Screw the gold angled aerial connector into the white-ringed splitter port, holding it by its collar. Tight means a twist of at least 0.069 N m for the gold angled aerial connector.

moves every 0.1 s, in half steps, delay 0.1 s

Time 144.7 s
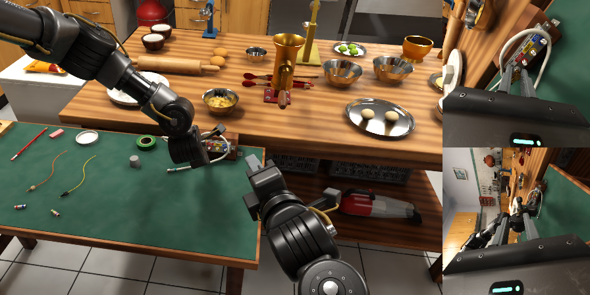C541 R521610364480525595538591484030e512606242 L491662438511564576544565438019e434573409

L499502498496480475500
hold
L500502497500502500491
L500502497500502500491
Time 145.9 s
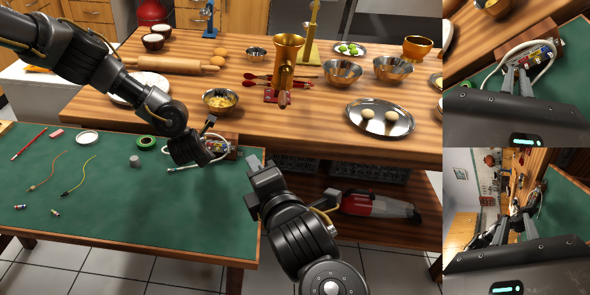C541 R521611364480525595538591484030e512606242 L492662438511564576563554444011e431575409

L497500500513578595500
L496500501513580595500e550472493
L496500501513574588500
L496498501509548558500
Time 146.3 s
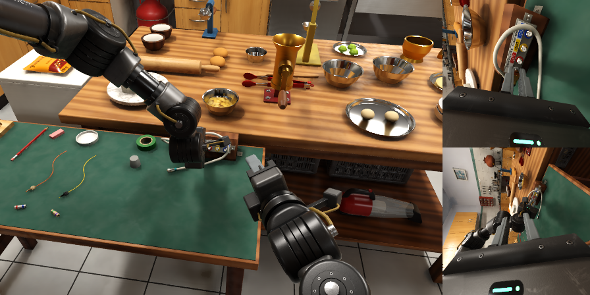C541 R521611364480525595538591484030e512606242 L492663438511564576487577437011e441569408

hold
L497498502502504506500
hold
hold
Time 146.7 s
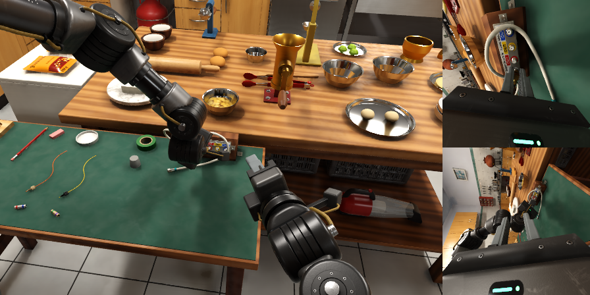C541 R521611364480525595538591484030e512606242 L492663438512565576455571446011e446567407

L496498501506528535500
L496498501511554564510
L497498502509546556507
hold
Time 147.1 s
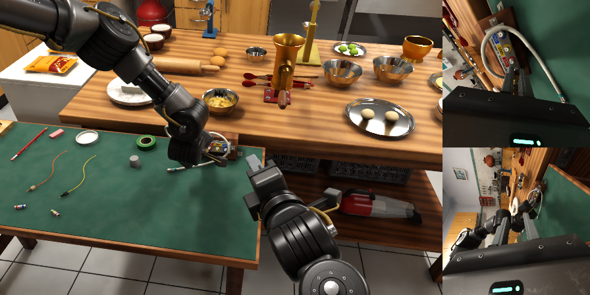C541 R521611364480525595538591484030e512606242 L492663438512564576433561458011e449565406

hold
L499500498498494494500
R500500500 L502500499494470465500
L502500499490442433500
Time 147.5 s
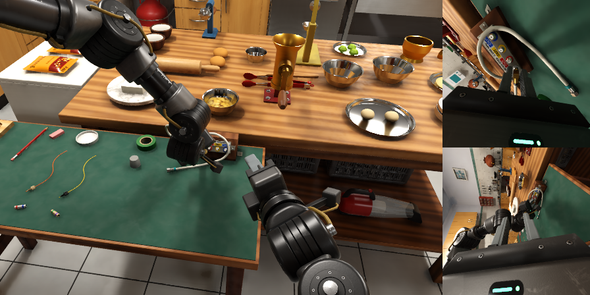C541 R520610364480525595538591484030e512606242 L491663438511564576424555465018e451564405

L500500500487426412500
L498500501488422407500
L498500501488422407500
L500500500489422408500
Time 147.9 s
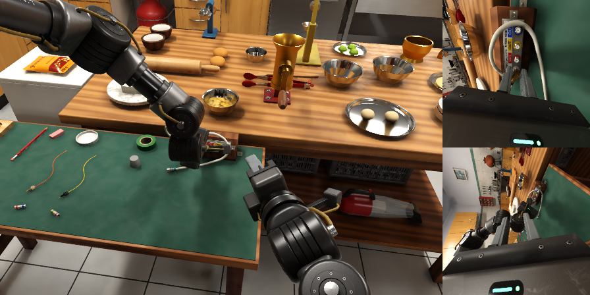C541 R521611364480525595538591484030e512606242 L491663438511565575483576437018e442569408

L499500498488422407500
L499500498487428412500
L499502498493454443500
L500502497496480475500
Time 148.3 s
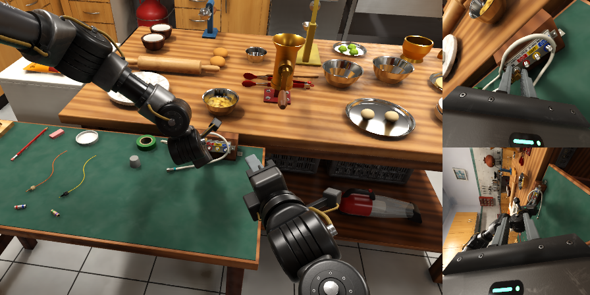C541 R521611364480525595538591484030e512606242 L491662439511564576560557443019e432575409

hold
R502500499 L500502497500500500491
L500502497500500500491
L500502497500502500491
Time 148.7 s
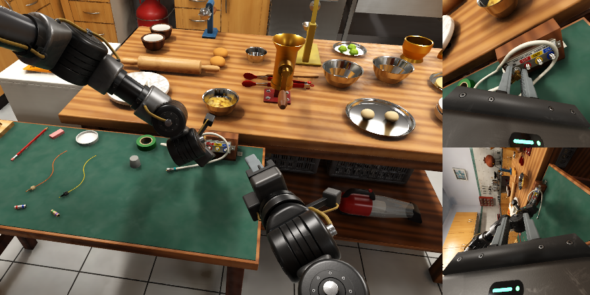C541 R521611364480525595538591484030e512606242 L491662439511564576571549449019e430576409

L497500500500502500493
L497502500500500500493
L497500500501500502494
L497500500500506507494
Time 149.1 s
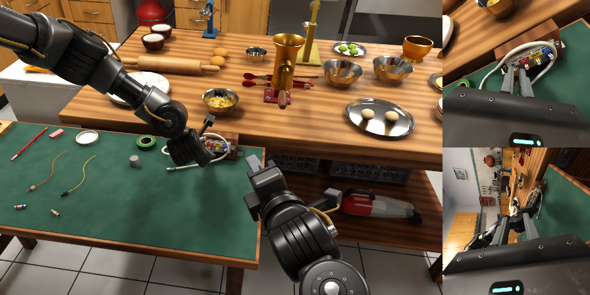C541 R521611364480525595538591484030e512606242 L492662438512564576571548448011e430576409

L497500500505530536495
L497500500510558570500
L497500500514576589500
L497500500515578594500
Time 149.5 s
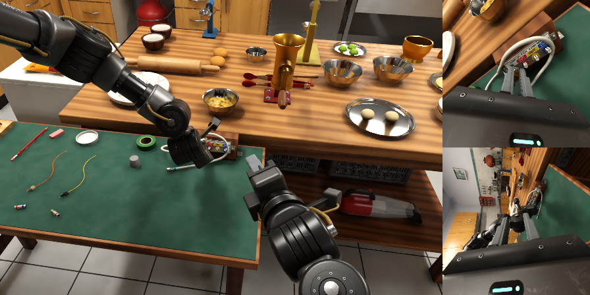C541 R521611364480525595538591484030e512606242 L492662438512565575538567437011e436572409

L496500501514578592500e551472492
L496500501515578594500
L496500501514578592500
L496498501513572588510
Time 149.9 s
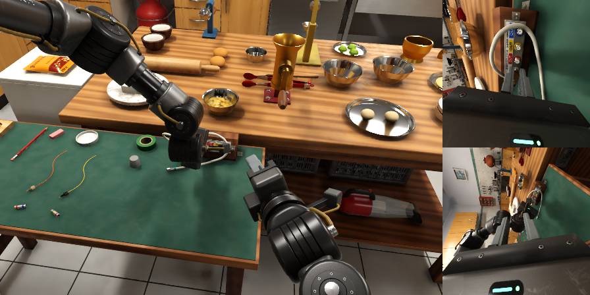C541 R521611364480525595538591484030e512606242 L492663438512564576467574442011e444567408

L497498502509548558507
L498498501505520526500
hold
L500500497500496493500
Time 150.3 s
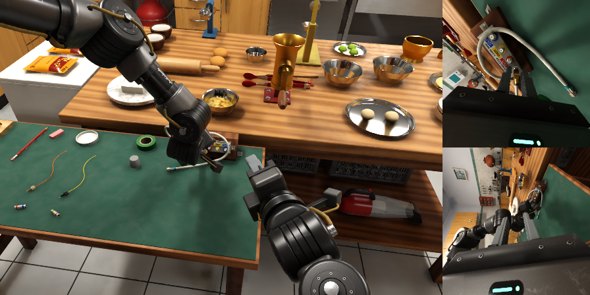C541 R521611364480525595538591484030e512606242 L491663439511564576423554466018e451564405

R500500500 L502500499495470464500
L500500500490442433500
L498500501487426412500
L498500501487422405500
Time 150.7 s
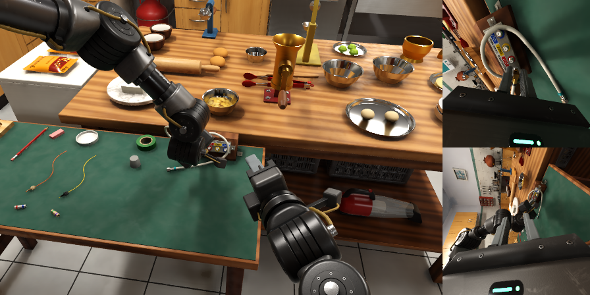C541 R521611364480525595538591484030e512606242 L491663438511564576444567451018e448566406

L500500500488422407500
L500500500486422408500
R502500499 L500500497486422408500
L499500498487428412500
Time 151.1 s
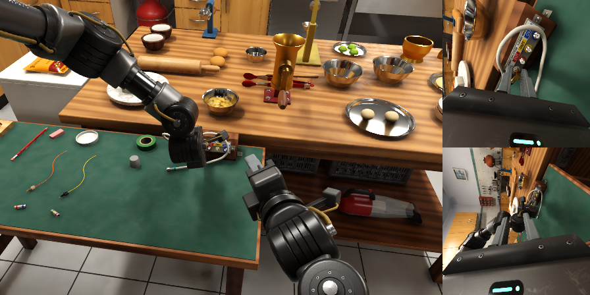C541 R520611364480525595538591484030e512606242 L491662438511565576534569436018e434573409

L499500498493452440500
hold
L500502497
L500502497500500500490
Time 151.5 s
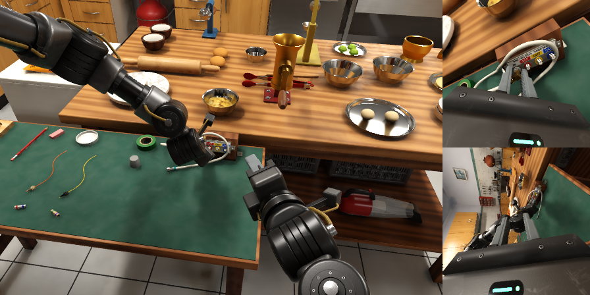C541 R521611364480525595538591484030e512606242 L491662439511564576571548449019e430575409

L500502497498500501490
L500502497498502501490
hold
L497500500501500502493
